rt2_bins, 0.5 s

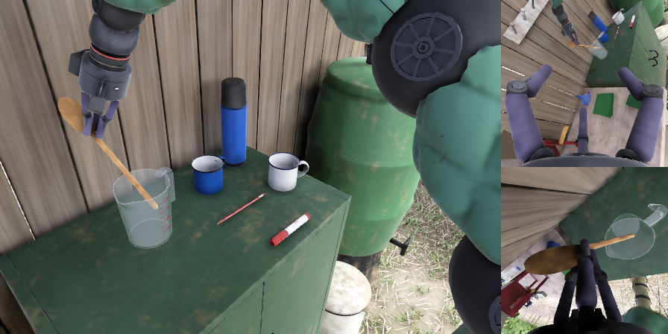R 530 -655 273, 38 -5 -92, -70 -67 -26, 13. L 500 22 377, -10 -98 -16, -91 15 -37, 102. Camera 257 -32 595, -5 -83 -55, -100 4 2

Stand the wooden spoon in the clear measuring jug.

0 124 129 87 129 128 127 237 128 128 128 128 128 128 0
